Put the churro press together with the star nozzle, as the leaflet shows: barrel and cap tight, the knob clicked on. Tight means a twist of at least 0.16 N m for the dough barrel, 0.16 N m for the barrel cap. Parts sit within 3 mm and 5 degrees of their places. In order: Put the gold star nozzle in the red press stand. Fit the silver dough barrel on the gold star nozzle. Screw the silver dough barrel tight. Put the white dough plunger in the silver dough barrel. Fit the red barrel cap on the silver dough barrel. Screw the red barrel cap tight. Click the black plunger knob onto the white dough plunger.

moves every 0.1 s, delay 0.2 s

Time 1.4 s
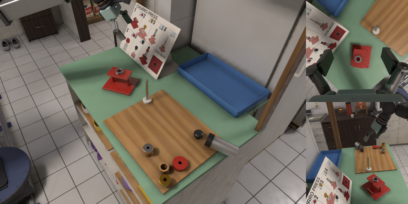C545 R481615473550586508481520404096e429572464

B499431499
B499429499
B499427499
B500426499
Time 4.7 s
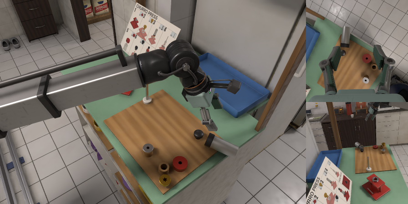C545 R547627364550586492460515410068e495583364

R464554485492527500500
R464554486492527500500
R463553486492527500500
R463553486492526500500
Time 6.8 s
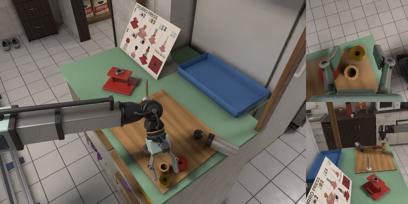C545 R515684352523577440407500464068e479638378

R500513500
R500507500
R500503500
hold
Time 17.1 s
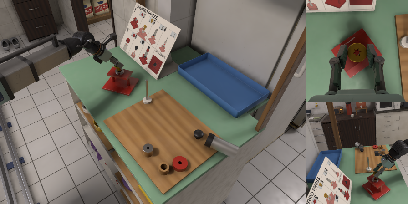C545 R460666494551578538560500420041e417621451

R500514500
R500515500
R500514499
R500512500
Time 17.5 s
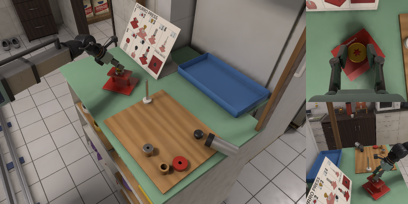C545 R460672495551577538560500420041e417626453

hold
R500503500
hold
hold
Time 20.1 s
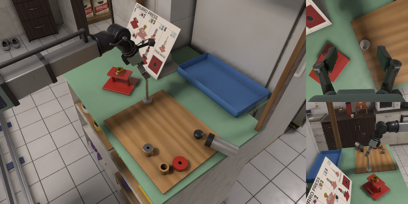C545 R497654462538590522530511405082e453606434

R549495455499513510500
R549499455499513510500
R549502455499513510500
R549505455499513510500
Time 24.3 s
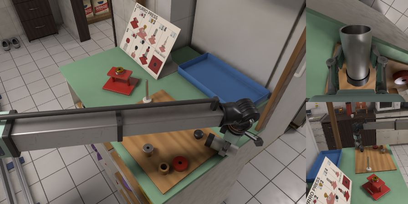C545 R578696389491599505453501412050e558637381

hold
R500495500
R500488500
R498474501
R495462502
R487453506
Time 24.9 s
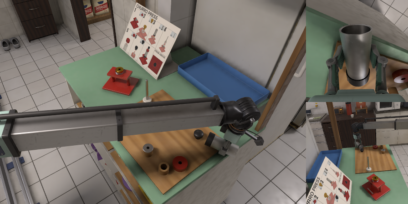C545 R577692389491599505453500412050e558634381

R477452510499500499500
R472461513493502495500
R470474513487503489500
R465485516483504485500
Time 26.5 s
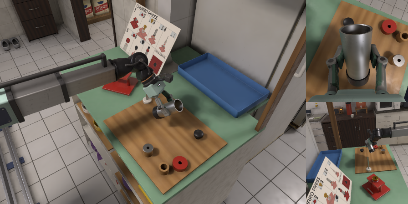C545 R517666419564568465455496411050e460626424

R452490543496485479500
R453490545497483481500
R455490548498482482500
R458490550499482483500
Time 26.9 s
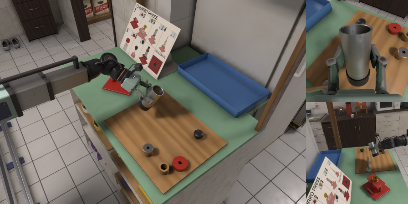C545 R500663434585547475472500404050e434633430

R461490553499481483500
R463490555499480484500
R465490557500480485500
R466490557501480486500
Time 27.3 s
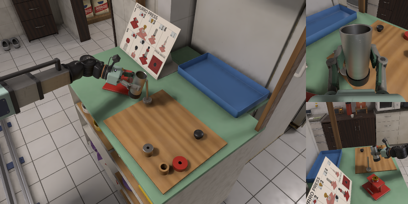C545 R485659452596527495495502400050e415639435

R467490558501479487500
R467491557501479488500
R469491555501480489500
R473493547500483491500
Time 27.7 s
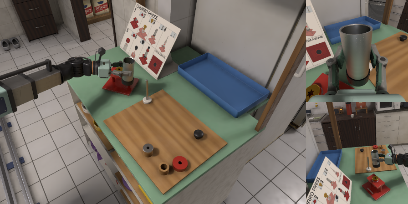C545 R474656470598513517517503401050e406643439

R479496539500487493500
R485500528500492496500
R490502519
R495502510
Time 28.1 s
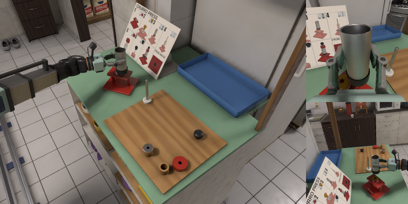C545 R464654487593502536536500407050e399647445

hold
hold
hold
R498501504
R495503509
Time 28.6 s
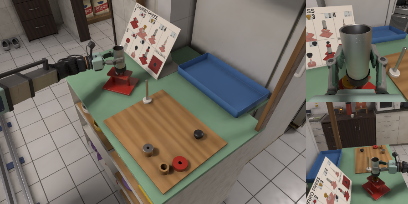C545 R463655490593502537537500407050e398648447

R493506514500500499500
R493508514
R495511510
R498512505
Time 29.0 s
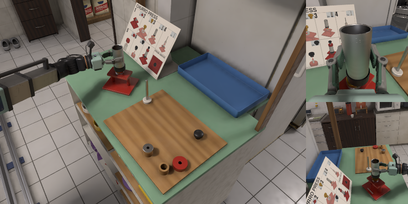C545 R461656494593501537537500407050e397649451

R499513502
R500512500
R500508500
hold
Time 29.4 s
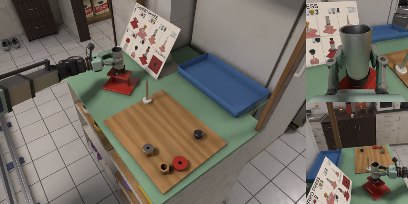C545 R461660495593501537537500407050e397652452

hold
R500502500500500501532
hold
hold
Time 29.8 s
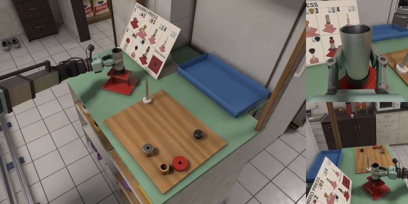C545 R460662495593501537537500407052e397654453

hold
hold
R501499500499502502500
R501498499498504506500
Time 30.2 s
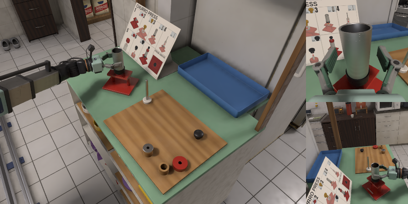C545 R461662495593501537537500407082e397654453

R501497499495507512500
R501496499492509519500
R501496500488508526500
R501496500487505532500
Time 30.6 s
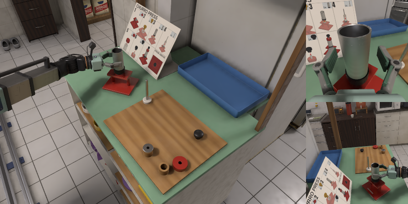C545 R461661495594511532532500405082e396650454

R501496501488500535500
R500496501490495537500
R499495502494496537500
R499495501497501537500
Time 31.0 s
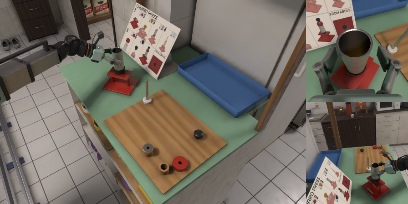C545 R462659495581554522529497404082e404627460

R498494502499512539500
R498493501499523541500
R498492501498529541500
R498493500497530539500
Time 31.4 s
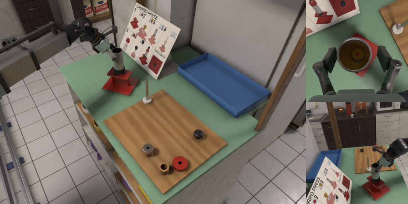C545 R461657495550586514518506402082e419610466

R499494500497526534500
R499495500498521528500
R500496499499516520500
R500498499499511513460
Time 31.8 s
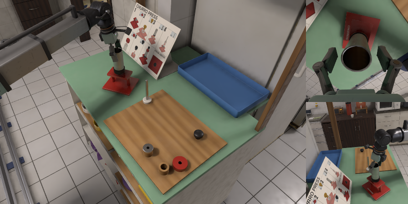C545 R461655495512599502484504401082e439600474

R500499500499506507460
R500500500499502503460
R500500500500500501469
hold
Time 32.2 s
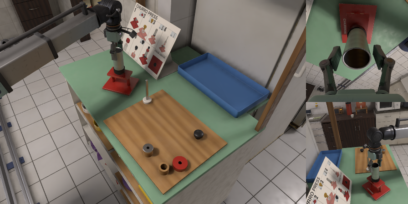C545 R461654495500600500474500403052e445599475

hold
R500501500500504500500
R500501500500525500500
R500501500500549500500
R500501500500566500500
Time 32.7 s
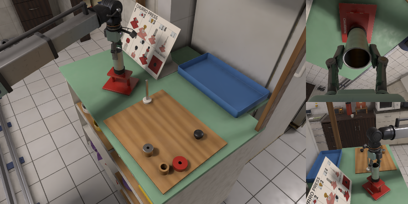C545 R461654495500600500473500404051e445599475

R500501500500571500500
R500501500500572500500
R500501500500573500500
R500501500500573500500
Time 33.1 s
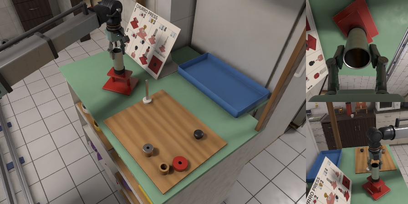C545 R460654495500600500413500451051e445599475

R500501500500573500500
R500501500500573500500
R500501500500573500500
R501501500500573500500
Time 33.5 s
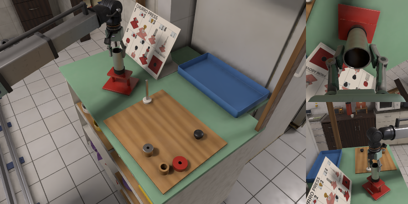C545 R460654495500600500407500537051e445599475

R501501500500573500500
R501501500500573500500
R501501500500573500500
R501501500500573500500
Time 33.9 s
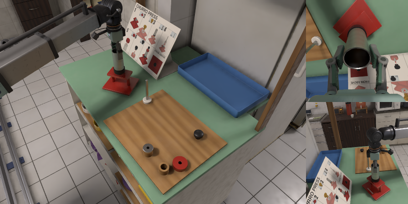C545 R460654495500600500470500596051e445600476

R501501500500573500500
R501501499500573500500
R501501499500573500500
R501501499500573500500
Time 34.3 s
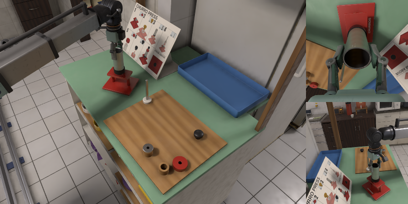C545 R460654495500600500546500589051e445600476

R501501499500573500500
R500501499500573500500
R500501499500569500500
R500501499500548500500
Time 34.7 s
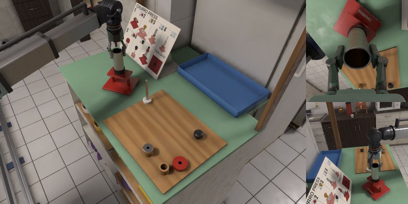C545 R460654495500600500600500509051e445600475

R500501499500525500500
hold
hold
hold
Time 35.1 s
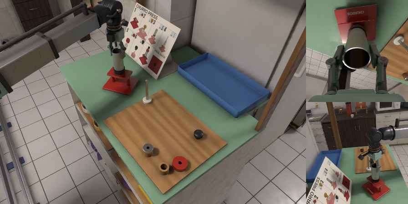C545 R460654495500600500591500458051e445600475

R500501499500499500515
hold
hold
hold
R500500500500500500500
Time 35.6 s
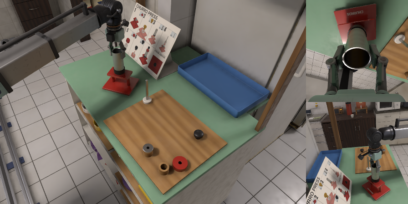C545 R460655495500600500590500456057e445600475

hold
R500500500500496500500
R500500500500477500500
R500500500500454500500
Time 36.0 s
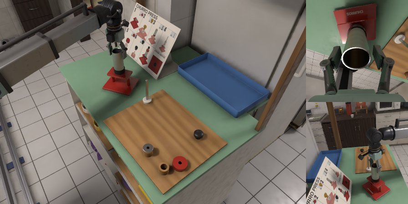C545 R461655495500600500590500456066e445600475

R500500500500438500500
R500500500500433500500
R500500500500432500500
R500500500500431500500
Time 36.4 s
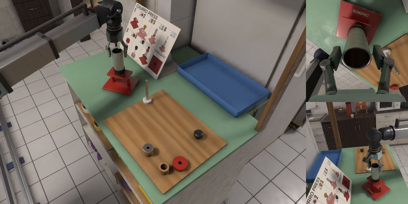C545 R461655495500600500600500509066e445600475

R500500500500431500500
R500500500500431500500
R500500500500432500500
R500500500500432500500
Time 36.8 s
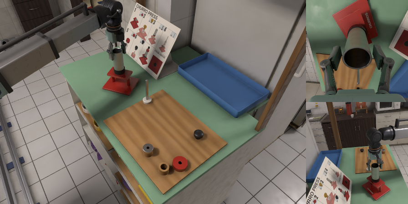C545 R461655495500600500551500586066e445600475

R500500500500431500500
R500500501500431500500
R500500501500431500500
R500500500500431500500
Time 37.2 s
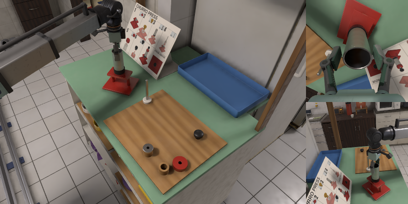C545 R461655495500600500480500598066e445600475

R500500500500431500500
R500500500500432500500
R500500500500432500500
R500500500500431500500
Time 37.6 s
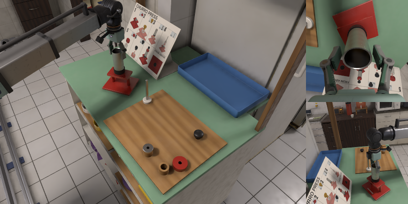C545 R461655495500600500409500541066e445600475

R500500500500431500500
R500500500500431500500
R500500500500432500500
R500500500500434500500
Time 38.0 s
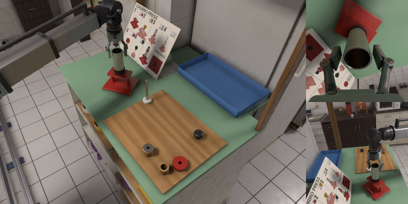C545 R461655495500600500408500460066e445600476

R500500500500444500500
R500500500500458500471
R500500500500475500500
hold
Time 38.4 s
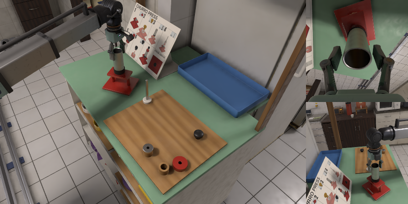C545 R461655495500600500456500410066e445600476

hold
hold
hold
R500500500500504500500
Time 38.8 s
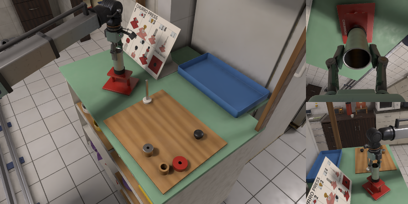C545 R461655495500600500465500406051e445600476

R500500500500524500500
R500500500500548500500
R500500500500564500500
R500500500500570500500
R500500500500571500500
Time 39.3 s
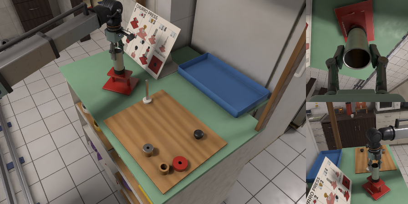C545 R461655495500600500435500424051e445600476

R500500501500572500500
R500500501500572500500
R500500501500572500500
R500500501500571500500
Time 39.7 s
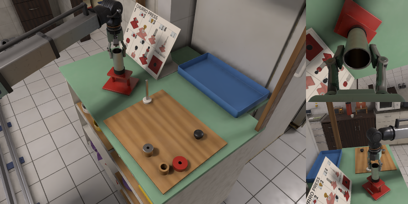C545 R460655495500600500401500489051e445600475

R501500501500571500500
R501500500500571500500
R501500500500572500500
R501500500500572500500
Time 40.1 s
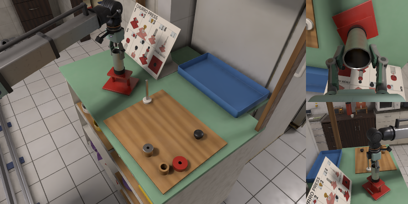C545 R460655495500600500436500577051e445600475

R501500500500572500500
R501500500500572500500
R501500500500572500500
R501500500500572500500
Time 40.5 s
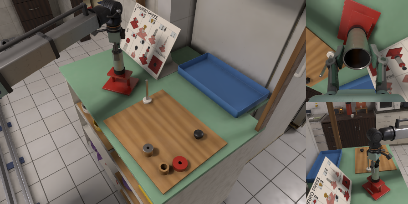C545 R460655495500600500518500598051e445600475

R501500500500571500500
R501500500500571500500
R501500500500571500500
R501500500500572500500
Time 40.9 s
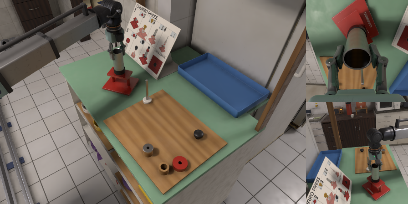C545 R460655495500600500581500559051e445600475

R500500499500568500500
R500500499500548500500
hold
hold
